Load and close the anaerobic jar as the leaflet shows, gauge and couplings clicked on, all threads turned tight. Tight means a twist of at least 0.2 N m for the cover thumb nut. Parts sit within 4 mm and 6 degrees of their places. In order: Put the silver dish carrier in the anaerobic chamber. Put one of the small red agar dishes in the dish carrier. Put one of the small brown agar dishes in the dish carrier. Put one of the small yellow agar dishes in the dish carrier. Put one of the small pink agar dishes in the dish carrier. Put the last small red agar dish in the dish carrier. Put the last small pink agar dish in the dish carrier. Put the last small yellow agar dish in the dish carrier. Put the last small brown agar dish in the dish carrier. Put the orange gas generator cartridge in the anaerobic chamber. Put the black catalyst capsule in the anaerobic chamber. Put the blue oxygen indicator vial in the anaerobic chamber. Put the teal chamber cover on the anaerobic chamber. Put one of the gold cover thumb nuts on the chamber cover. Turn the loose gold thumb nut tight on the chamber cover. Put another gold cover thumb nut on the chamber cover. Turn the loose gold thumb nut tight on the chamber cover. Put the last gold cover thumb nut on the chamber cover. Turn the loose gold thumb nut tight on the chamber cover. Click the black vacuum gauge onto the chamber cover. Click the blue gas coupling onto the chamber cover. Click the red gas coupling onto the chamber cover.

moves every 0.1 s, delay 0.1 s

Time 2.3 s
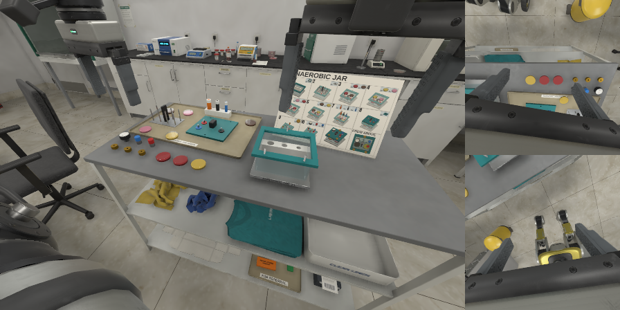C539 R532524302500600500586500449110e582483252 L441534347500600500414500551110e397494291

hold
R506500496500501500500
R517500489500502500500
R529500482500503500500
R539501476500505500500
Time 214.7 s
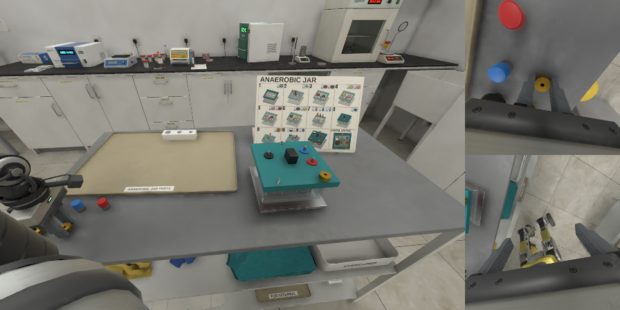C539 R592526263500600500567500426110e616499202 L392612317500600500526500403026e382538248

hold
L500500500500500500495
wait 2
L504489501500498500504
L510477504500495500500
L525471512500490500500
L539470519500485500500e496500526
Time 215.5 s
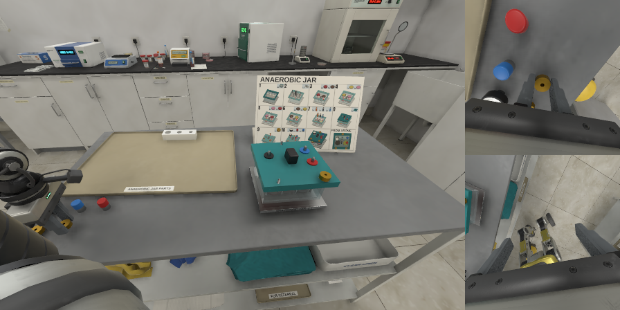C539 R592526263500600500567500426110e616499202 L394607317500600500529500404025e382536248

L546473524500482500500e496503538
L549477527500481500500e496503545
L551480528500480500500
L552482528500478500500
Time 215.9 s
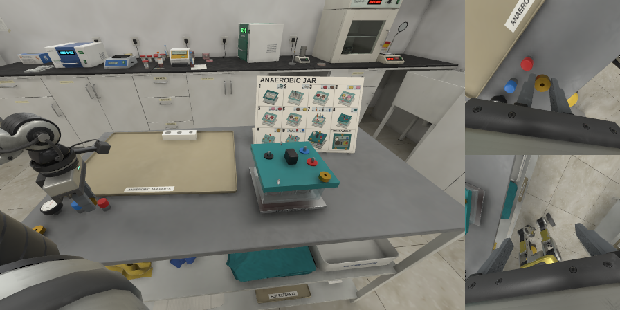C539 R592526263500600500567500426110e616499202 L412595327500600500552500415025e380537263

L552484527500476499500
L553485526500476499500
L554485524500476500500
L555486521500475500500
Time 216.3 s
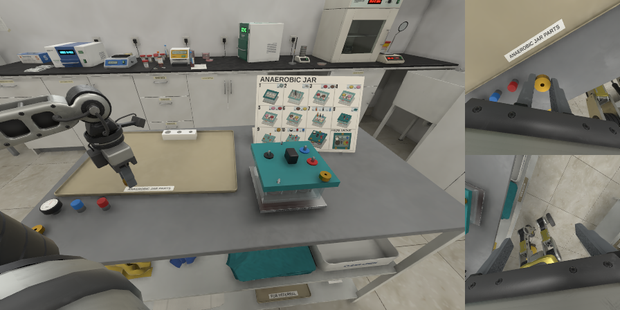C539 R592525263500600500567500426110e616499202 L435587339500600500578500437025e384534288

L557487519500474499500
L558487517501474499500
L558487515501474500500e540491546
L558487515500474500500e543489542
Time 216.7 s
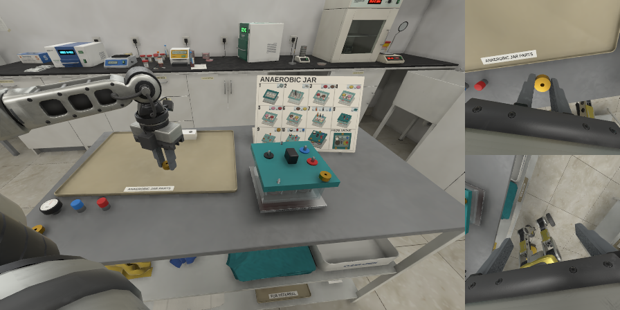C539 R592525263500600500567500426110e616499202 L460582347500600500595500470025e397532312

L558488516500474500500e547489538
L558488517500475500500e550489533
L557489519500476499500
L557489519501476499500
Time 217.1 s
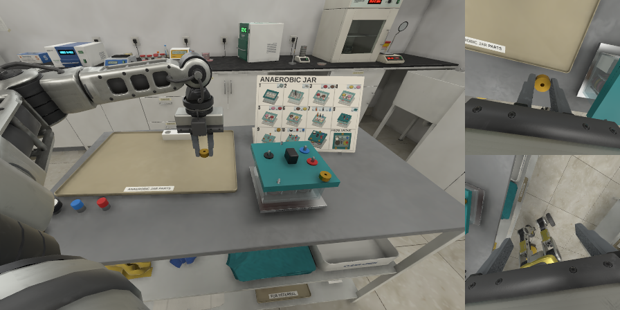C539 R592526263500600500567500426110e616499202 L482577352499600499600501503025e418527329

L557490520501477500500
L557490521501478500500
L557492522500478499500
L556493522500480499500
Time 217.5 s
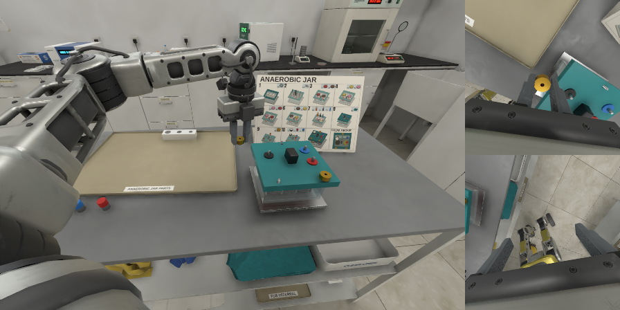C539 R592525263500600500567500426110e616499202 L507572361500600499593501538025e444523337

L551495520501483500500
L547496519501485500500
L539499517501488500500
L531502513501491500500
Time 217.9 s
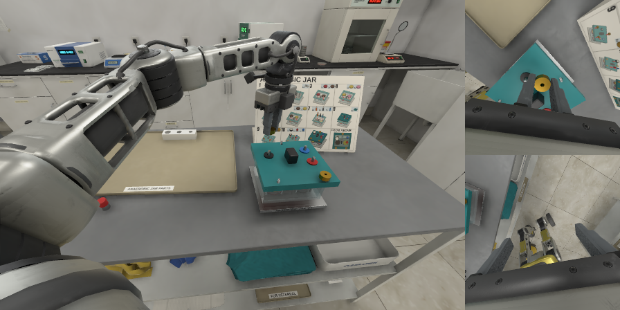C539 R592525263500600500567500426110e616499202 L531569369500600499578501562025e471522335

L518503509501495500500
L506502504
L500501502
hold
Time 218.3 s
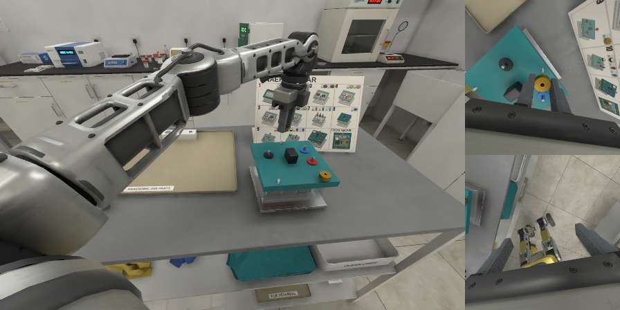C539 R592525263500600500567500426110e616499202 L542569374500600500571500571025e485522330

hold
L500506500
L500515500
L500521501
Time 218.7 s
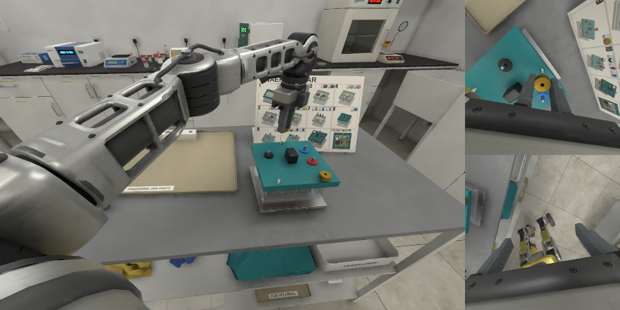C539 R592525263500600500567500426110e616499202 L543570374500600500571500571025e485523331

L500521501
L500517500
L500513500
L500507500
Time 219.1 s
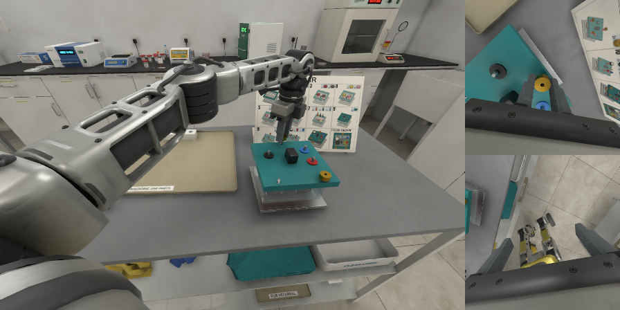C539 R592525263500600500567500426110e616499202 L543579374500600500571500571025e484527331

L500503500
hold
hold
L500501501500523500505
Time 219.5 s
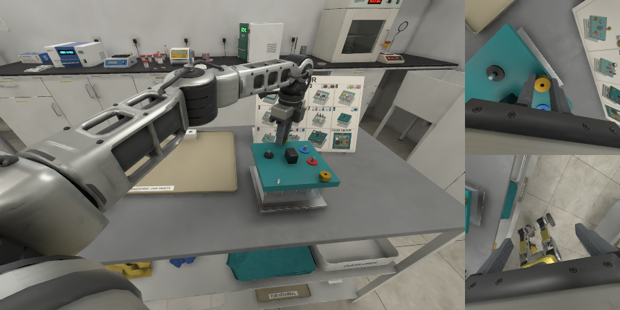C539 R592525263500600500567500426110e616499202 L543581374500600500571500571025e484528332

L500501501500547500500
L500501501500557500500
L499501500500557500500
L499501500500557500500
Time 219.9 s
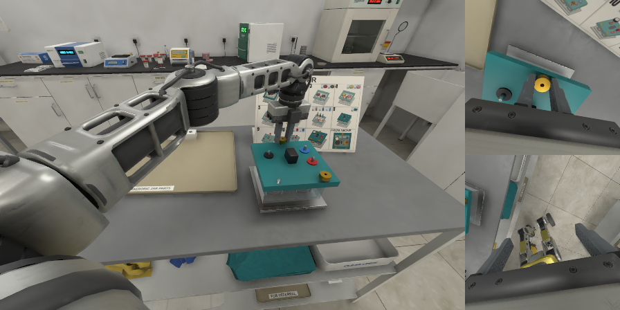C539 R592525263500600500567500426110e616499202 L543581374500600500599500512025e485528331

L499501500500557500500
L499501500500557500500
L499501500500558500500
L498501501500558501500
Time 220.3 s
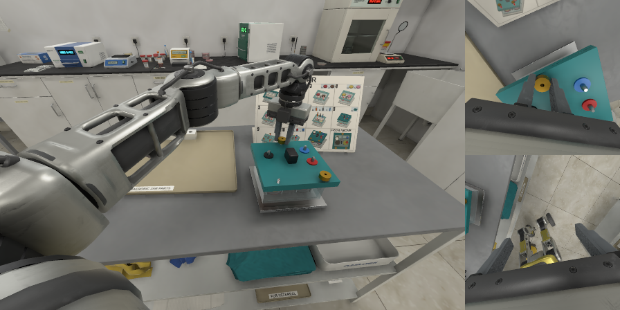C539 R592525263500600500567500426110e616499202 L543581374500600500581500441025e484528332

L498501501500557501500
L498501501500557500500
L498501501500557500500
L498501501500557501500
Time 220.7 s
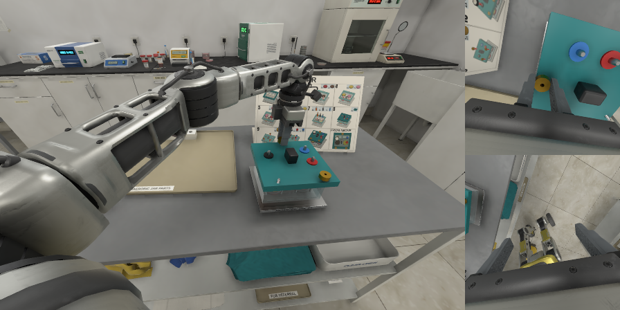C539 R592525263500600500567500426110e616499202 L543581374500600500508500400025e484529332

L498501502501557501500
L498501502501557500500
L498501502500557500500
L498501502500557500500
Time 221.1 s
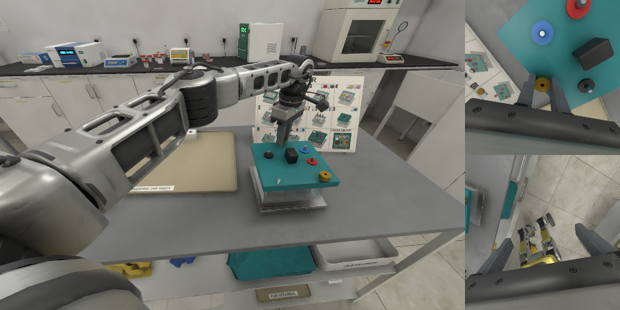C539 R592525263500600500567500426110e616499202 L543581374500600500423500437025e484529332

L498501503501557500500
L498501503501558500500
L499501503501558500500
L499501503500557500500
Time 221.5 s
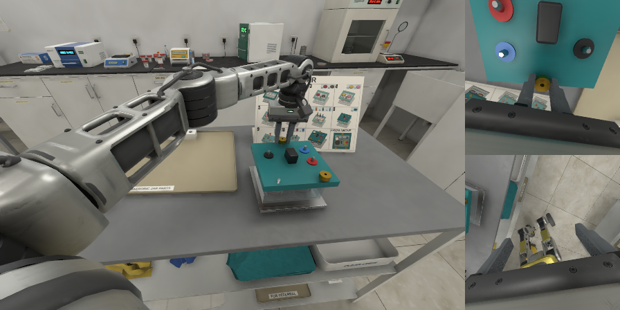C539 R592525263500600500567500426110e616499202 L543581374500600500402500518025e484529332

L499501503500553500500
L499501503501533500500
L499501502501512500500
hold
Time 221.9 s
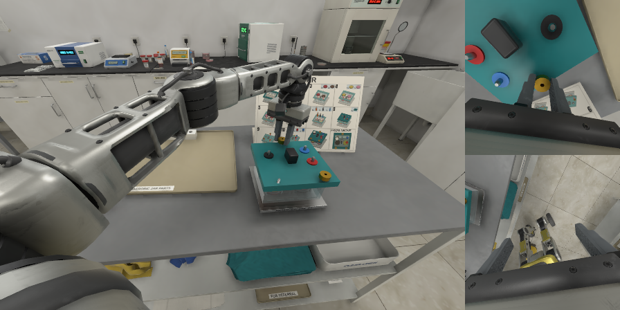C539 R592525263500600500567500426110e616499202 L543581374500600500430500571025e484529332

hold
L500501502500476500510
L500501502500453500508
L500501501501444500500
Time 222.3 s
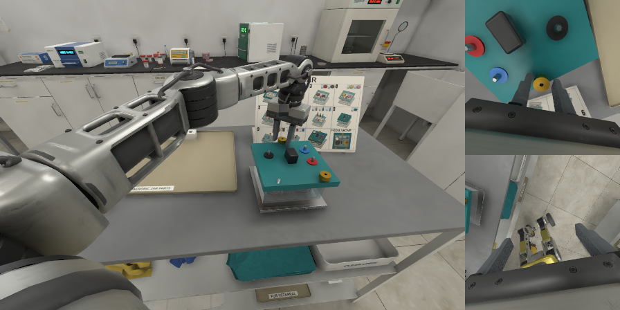C539 R592525263500600500567500426110e616499202 L542581374500600500421500562035e484529332

L500500500501444500500
L500499500500444500500
L500499500500444500500
L501500500500444500500
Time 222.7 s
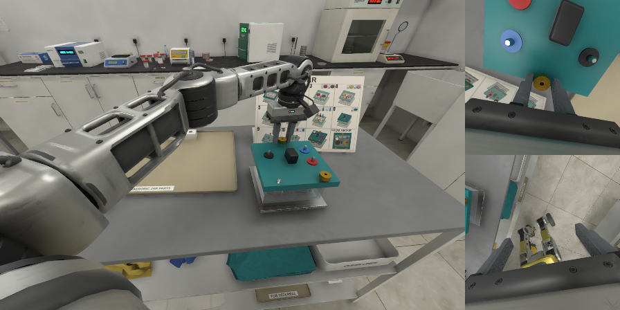C539 R592525263500600500567500426110e616499202 L542581374500600500401500483033e484529332

L500500500500444500500
L500500500500445500500
L500500500500445500500
L500500500500444500500
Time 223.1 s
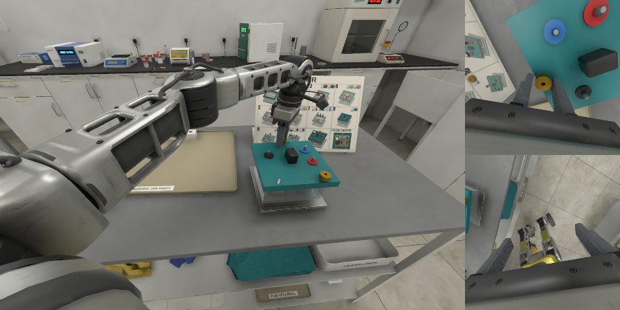C539 R592525263500600500567500426110e616499202 L542581374500600500446500416033e484529332

L500500500500444500500
L500500500500444500500
L500500500500444500500
L500500500500444500500
